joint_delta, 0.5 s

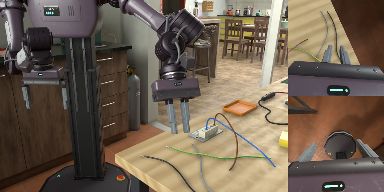R joints 18 -7 -39 96 14 -115 26, 442 37 921, 0 0 -100, 0 -100 0, 110. L joints 39 48 -20 72 -68 -45 -91, 632 445 937, 45 13 -88, 27 -96 0, 20. Torso joints 776. Camera 1215 382 1222, -94 -4 -33, -4 100 0

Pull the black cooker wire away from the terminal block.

done
